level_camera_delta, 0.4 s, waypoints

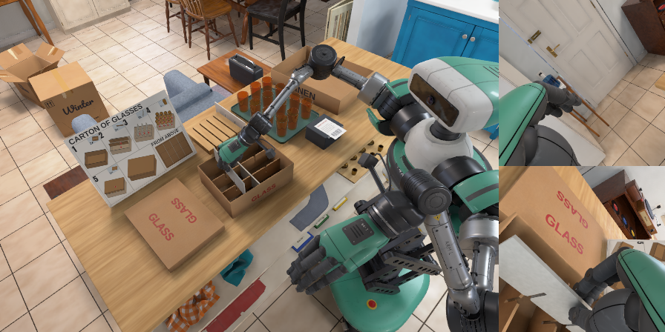R -123 888 775, -22 95 23, -84 -6 -54, 0, tips 15 40 124, 23 53 126, 6 54 125, -10 43 56, -22 42 51. L 101 574 254, -25 96 -10, 89 27 37, 96, tips 15 12 123, 21 -106 124, 4 -106 125, -13 -107 122, -28 -104 102. Base. Camera 1029, -4 75 66, 100 5 0

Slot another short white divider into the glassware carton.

R500528500500493500501t502520492i498490496m499492496r500500500l500500500 L500500500t500500500 B500500500
